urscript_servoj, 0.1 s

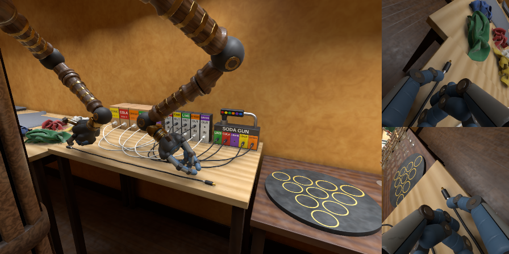R joints 34 67 -141 107 54 -109 9, 404 -347 53, -3 -81 -59, 2 59 -81, 0, tips 0 21 148, 17 0 179, 0 -25 101, -17 0 179. L joints 36 67 -141 108 52 -109 7, 406 356 51, -1 80 -59, -1 59 80, 0, tips 0 -23 144, 17 0 179, 0 24 102, -18 0 179. Torso joints 526. Base. Camera -224 -607 429, 87 39 -29, 41 -91 1
servoj([0.5934, 1.1718, -2.4552, 1.8654, 0.9435, -1.8948, 0.1641]) # right
rq_move(255) # right
set_thumb([0.000, 0.021, 0.148]) # right
set_index([0.017, 0.000, 0.179]) # right
set_middle([0.000, -0.025, 0.101]) # right
set_ring([-0.017, 0.000, 0.179]) # right
servoj([0.6231, 1.1721, -2.4638, 1.8763, 0.9025, -1.8941, 0.1292]) # left
rq_move(255) # left
set_thumb([0.000, -0.023, 0.144]) # left
set_index([0.017, 0.000, 0.179]) # left
set_middle([0.000, 0.024, 0.102]) # left
set_ring([-0.018, 0.000, 0.179]) # left
set_torso([0.526])
set_base([0.000, 0.000, 0.0000])

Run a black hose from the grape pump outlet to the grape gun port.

servoj([0.6485, 1.1905, -2.5085, 1.8586, 0.9027, -1.8374, 0.1441]) # right
set_thumb([0.000, 0.023, 0.147]) # right
set_middle([0.000, -0.025, 0.110]) # right
servoj([0.6713, 1.1948, -2.5158, 1.8674, 0.8642, -1.8403, 0.1039]) # left
set_thumb([0.000, -0.031, 0.133]) # left
set_index([0.017, 0.000, 0.178]) # left
set_middle([0.000, 0.025, 0.111]) # left
set_ring([-0.017, 0.000, 0.179]) # left
set_base([0.000, 0.000, -0.0004])
